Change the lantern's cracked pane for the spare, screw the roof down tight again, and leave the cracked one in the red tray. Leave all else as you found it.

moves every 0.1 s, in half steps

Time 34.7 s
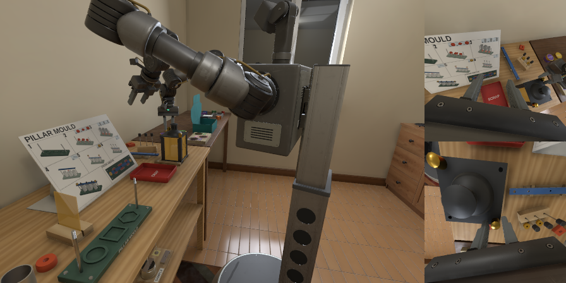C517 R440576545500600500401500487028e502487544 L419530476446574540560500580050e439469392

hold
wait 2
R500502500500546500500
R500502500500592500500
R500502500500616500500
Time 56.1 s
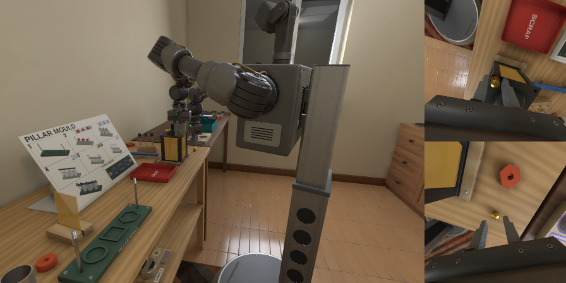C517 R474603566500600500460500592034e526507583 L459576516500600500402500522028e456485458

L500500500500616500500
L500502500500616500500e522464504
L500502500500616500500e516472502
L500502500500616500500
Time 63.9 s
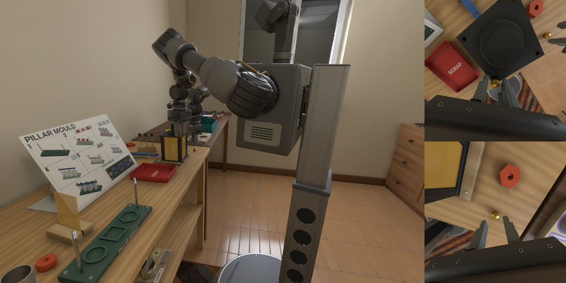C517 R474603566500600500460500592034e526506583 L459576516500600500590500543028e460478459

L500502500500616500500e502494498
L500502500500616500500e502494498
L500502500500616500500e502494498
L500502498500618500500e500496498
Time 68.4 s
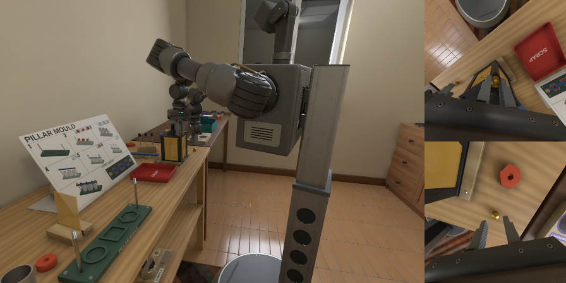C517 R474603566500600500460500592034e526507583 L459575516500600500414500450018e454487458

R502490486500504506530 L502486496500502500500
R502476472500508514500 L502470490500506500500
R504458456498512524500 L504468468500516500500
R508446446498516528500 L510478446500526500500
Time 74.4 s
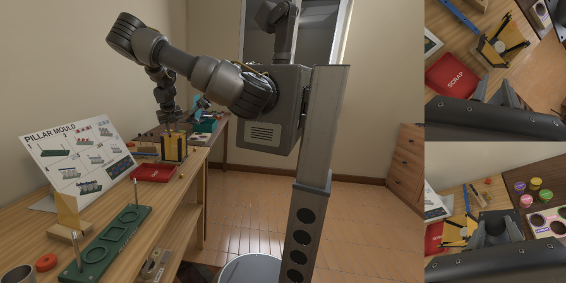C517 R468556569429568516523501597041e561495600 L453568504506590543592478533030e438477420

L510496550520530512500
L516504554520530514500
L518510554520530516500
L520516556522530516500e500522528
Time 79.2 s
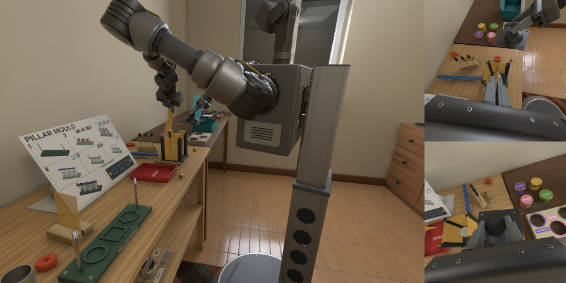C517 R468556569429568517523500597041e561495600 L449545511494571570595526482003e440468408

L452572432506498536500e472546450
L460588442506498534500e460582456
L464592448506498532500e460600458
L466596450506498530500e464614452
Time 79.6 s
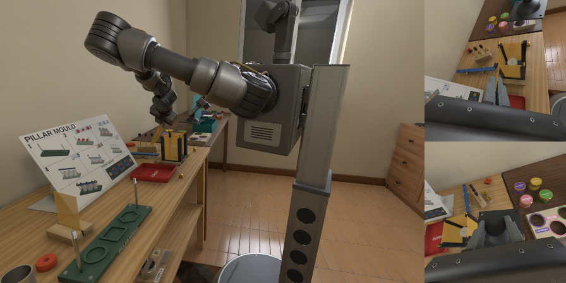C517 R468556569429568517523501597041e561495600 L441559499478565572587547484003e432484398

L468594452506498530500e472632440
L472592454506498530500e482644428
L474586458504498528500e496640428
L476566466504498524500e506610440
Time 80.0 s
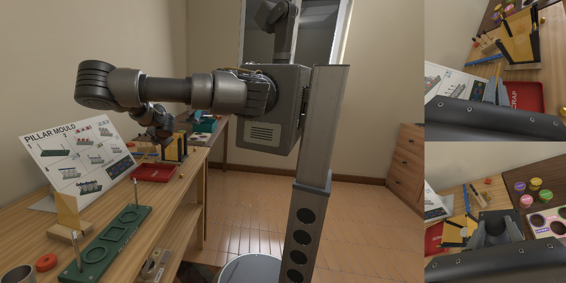C517 R468556569429568517523501597041e561495600 L434579489463556574574566488003e428513385

L484548476502500518500
L492524488502500510500
L498510496
hold
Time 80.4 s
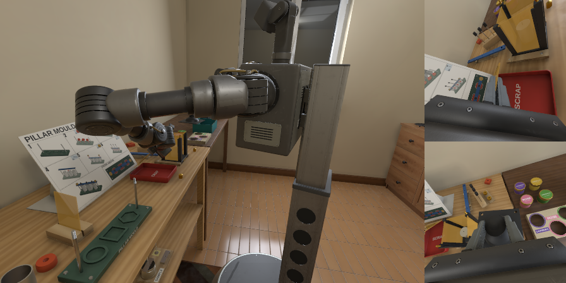C517 R468556569429568517523500597041e561495600 L432586486458552575569572489003e430524380

hold
hold
L504514502
L506530502
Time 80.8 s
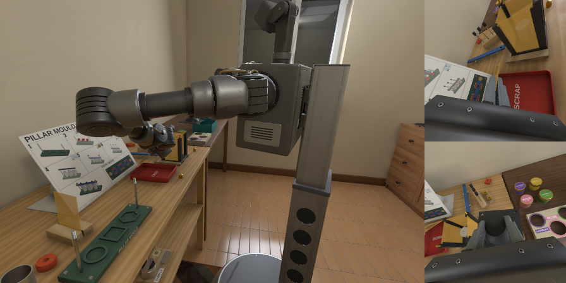C517 R468556569429568517523500597041e561495600 L432587486458552575569572489003e430524380

L508542502
L506542502
L504536502
L502526500500500500522
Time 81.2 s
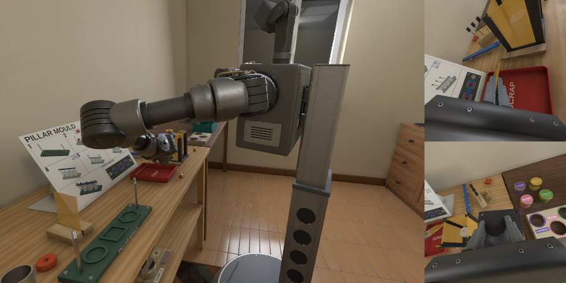C517 R468556569429568517523500597041e561495600 L433595486458552575569572489003e431532381

hold
hold
hold
L500504500500500500522
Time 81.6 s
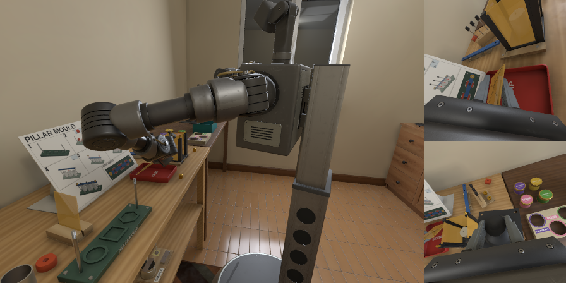C517 R468556569429568517523500597041e561495600 L433596486458552575569572489031e431533381

L500506500
L500510500500500500530
L500512500
L498512500500500500530
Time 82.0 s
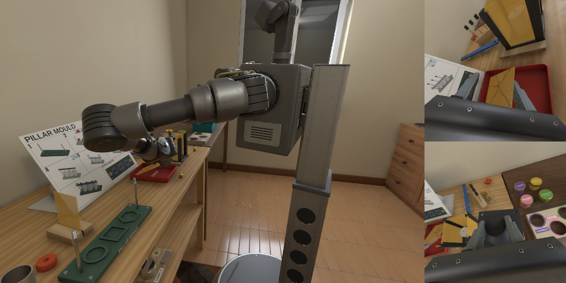C517 R468556569429568517523501597041e561495600 L433597486458552575569572489075e431534381

L498512500
L498512500500500502520
L500514498
L500512498
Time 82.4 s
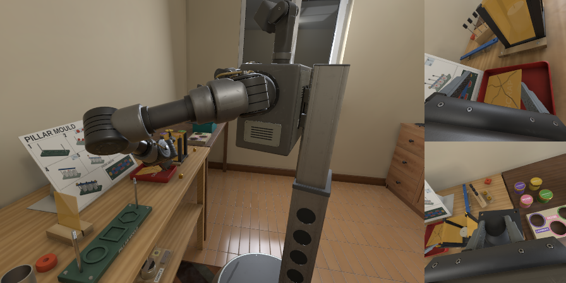C517 R468556569429568517523501597041e561495600 L432600486458551575568572489102e432536381

L500508500
hold
L508500498
L514500496
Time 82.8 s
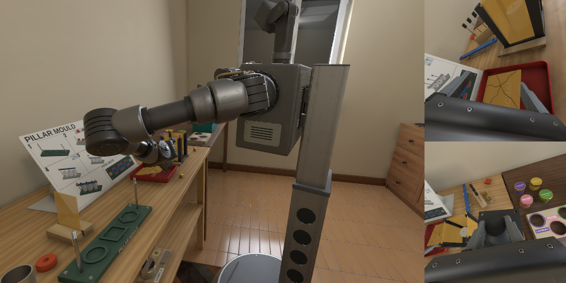C517 R468556569429568517523501597041e561495600 L433600486458551575568572489102e432537381

L518500496e498496504
L518500498e498496504
L512500500
hold
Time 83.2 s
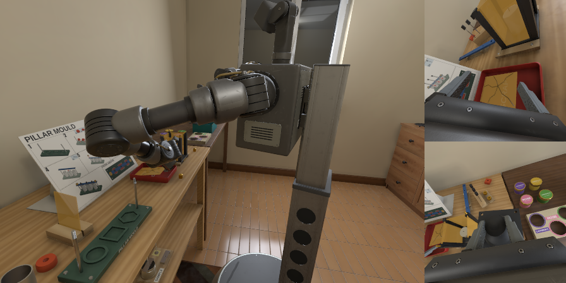C517 R468556569429568517523501597041e561495600 L436599486458551575568572489102e432538382

hold
L504480498
L504458494500498498460
L494444472502490492460
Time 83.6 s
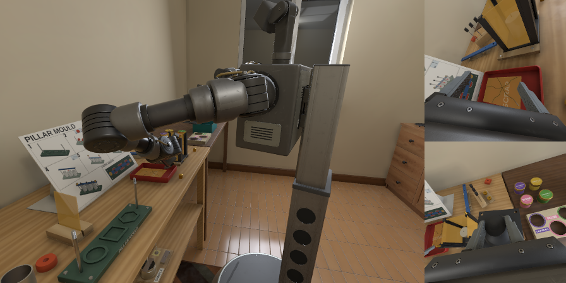C517 R468556569429568517523500597041e561495600 L436594485458552574569572490100e431535381

L480448446502480484460
L470464424504474478460e502422440
L464482414504472476460e514444428
L462490410504470476466e522460416
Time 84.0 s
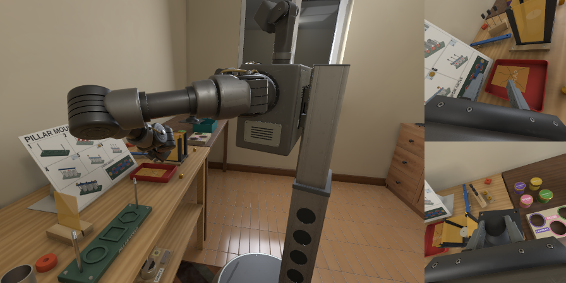C517 R468556569429568516523501597041e561495600 L430587470453557568580560505044e432523369

L460490410504468476500e524456422
L462490410504468476500e524448430
L462490410506468476500e532458426
L462494410506468478500e540474426
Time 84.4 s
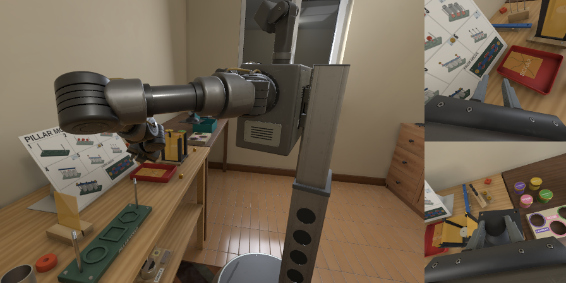C517 R468556569429568516523501597041e561495600 L422584451449562559585546526030e438515353

L460492408506466480500e542476430
L462490408506466480500e542476434
L462490410506464482500e542480442
L462488410506464482500e542482444
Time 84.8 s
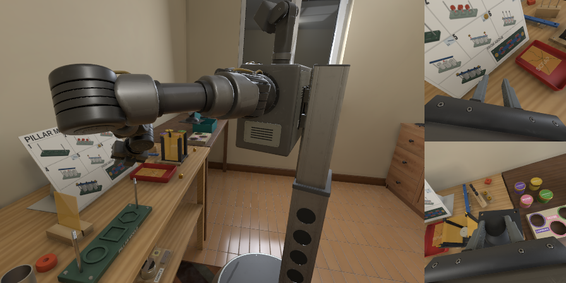C517 R468556569429568517523501597041e561495600 L414581433444567549581532548030e447512339

L462490410508464484500e546486446
L460490410508464486500e548494450
L460490410508464486500
L462490410508464488500
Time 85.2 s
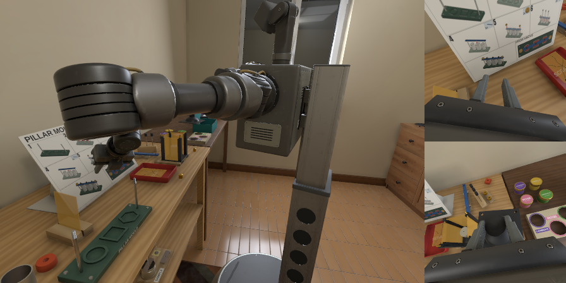C517 R468556569429568517523501597041e561495600 L406579414441571538569520569030e457511328

L462488410510462488500
L462488410510462490500
L462488412510462492500
L462490412510464492500
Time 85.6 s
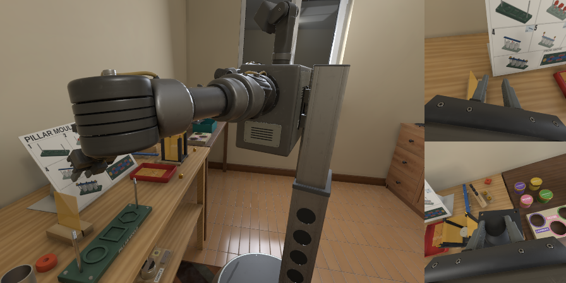C517 R468556569429568517523501597041e561495600 L398576395437573527549510587030e466514321

L466490418508466492500
L474492436506474494500
L482496456504480496500
L490500476
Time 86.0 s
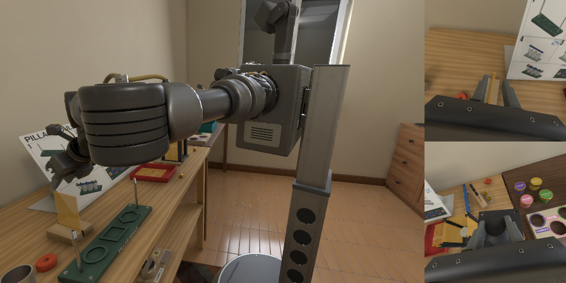C517 R468556569429568517523500597041e561495600 L393574383436574520534504594030e471515318

hold
hold
L500502500500500500500
L500502500
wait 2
L502520502500500500488
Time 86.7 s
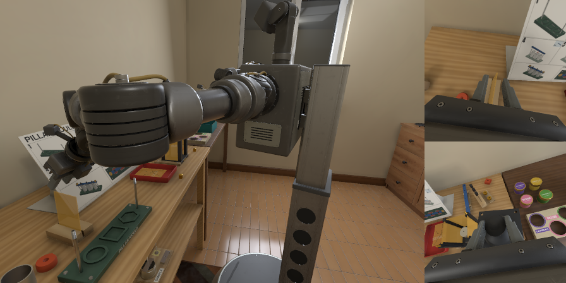C517 R468556569429568517523500597041e561495600 L393574383436574519533504594030e471515317

L504538504
L504550502
L502550502
L500546500
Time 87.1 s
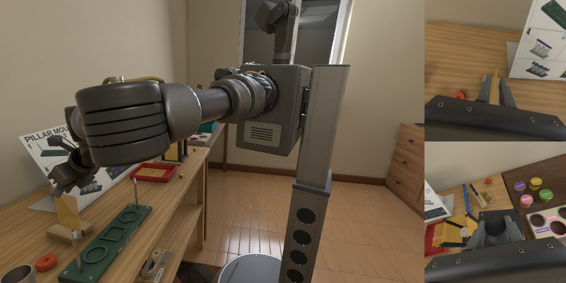C517 R468556569429568517523500597041e561495600 L393582383436575519533504594018e470516318

L502538500
L502524500
hold
hold
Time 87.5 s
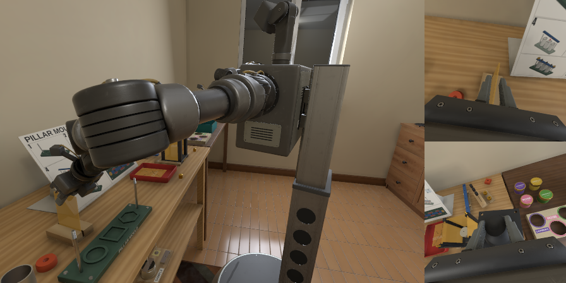C517 R468556569429568517523500597041e561495600 L394587384436575519533504594018e469516318

hold
L500502500502498500482
hold
L500502500500500500500
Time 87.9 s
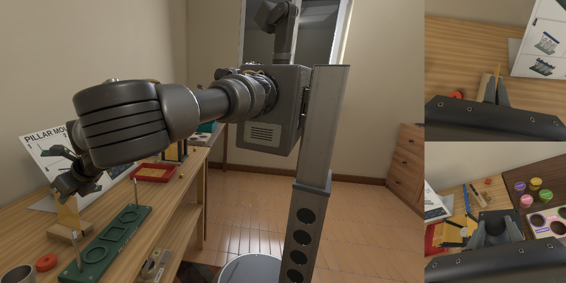C517 R468556569429568517523500597041e561495600 L394587384436574519532503595003e469516318

hold
hold
hold
L500484500
L500464502
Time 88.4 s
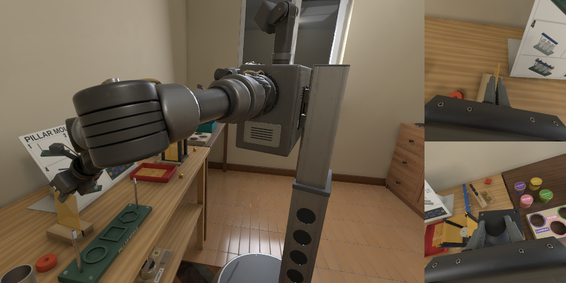C517 R468556569429568517523500597041e561495600 L393585384436574519533504594003e469516318

L502450506
L508446514500504500500
L520448542496512496500
L532450570494518494500
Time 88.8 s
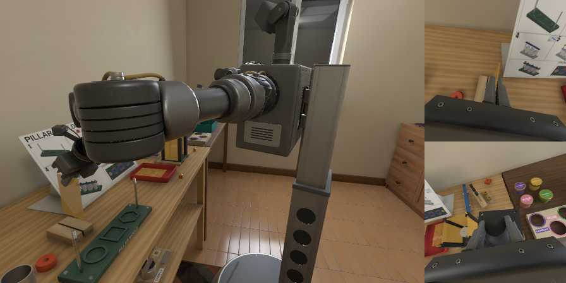C517 R468556569429568517523500597041e561495600 L396574389438576522538504592003e469514319

Re502494500 L538452590492524492500e444456544
L542454596492526492500e440448552
L544450598492528492500e440438560
L546452598492528490500
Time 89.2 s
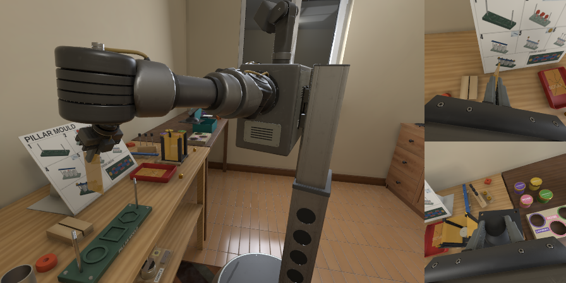C517 R468556569429568517523500597041e561495600 L405564409447580528555507584003e457505329

L544450596494526492500
L544452596494526492500
L544452594496528494500
L544452596496528494500
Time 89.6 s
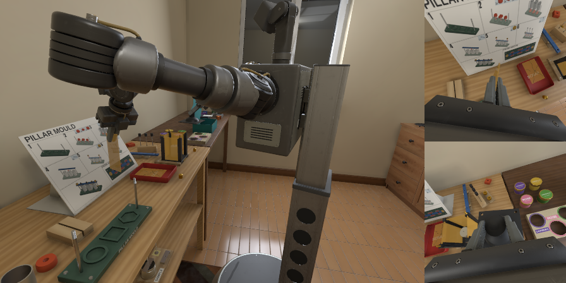C517 R468556569429568517523500597041e561495600 L414553428457584534570507572003e447493343

L546452596498528494500e474436572
L546452598498530494500e480434574
L546456598498530494500
L546460600498530494500
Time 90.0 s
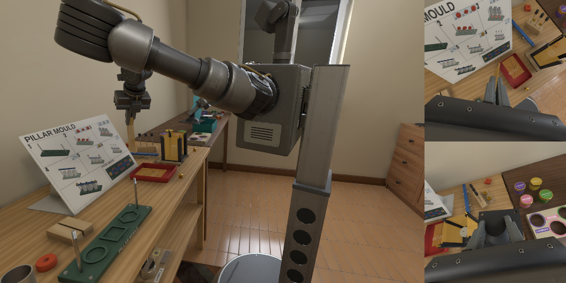C517 R468556569429568517523500597041e561495600 L423544448468586539583505556003e442481358

L548468602500528494500
L548478604502528496500
L548488604502530498500e488472584
L548496604504530498500e488482582
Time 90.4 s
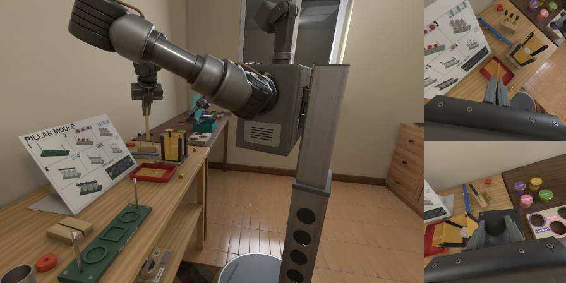C517 R468556569429568517523500597041e561495600 L433539470480587545593503537003e438475376

L548506604504528496500e488492584
L550512604506528496500e490500586
L548514604506528498500
L548514604506528500500
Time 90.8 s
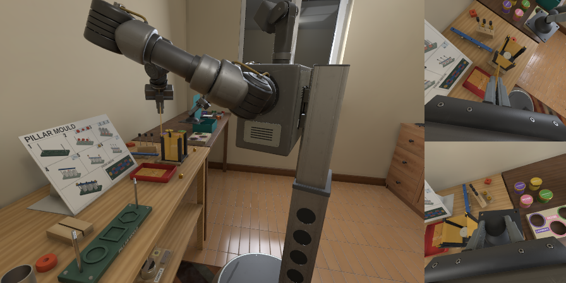C517 R468556569429568517523500597041e561495600 L443542491491586551598500518003e436475394

L550516604506528500500
L550514604508528500500
L548514604510528500500e506514582
L546514602510526500500
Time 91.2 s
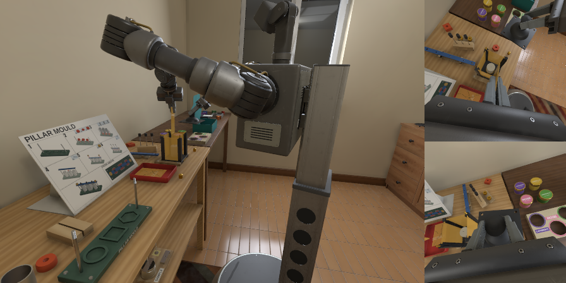C517 R468556569429568517523500597041e561495600 L452544511501583555600499500003e436478413

L546514600510526500500
L544512594510524500500
L536510574508520500500
L524506552506514500500
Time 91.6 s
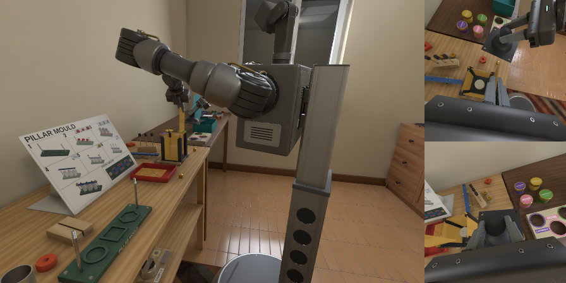C517 R468556569429568517523501597041e561495600 L462546531511580559598500482003e438483429

L510504524
hold
hold
hold
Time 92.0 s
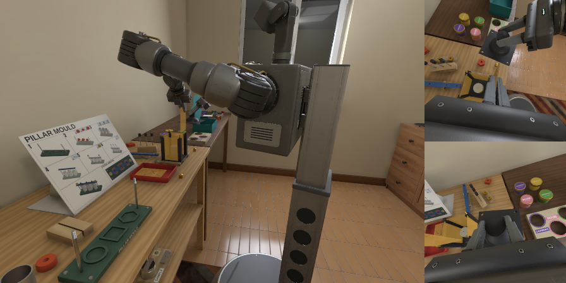C517 R468556569429568517523500597041e561495600 L462547533512579560598500480003e439484431

hold
hold
L500516498
L498530498
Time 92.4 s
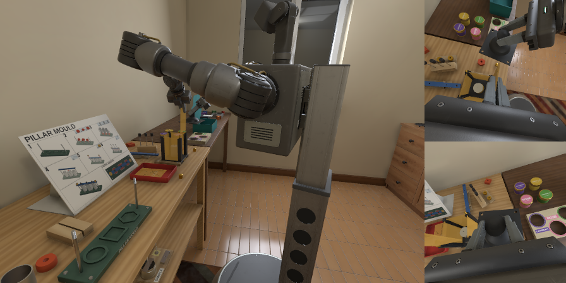C517 R468556569429568517523501597041e561495600 L462549533512579560598500480003e439485431

L498534498500498500500
L498524500
L502514502
L502508504
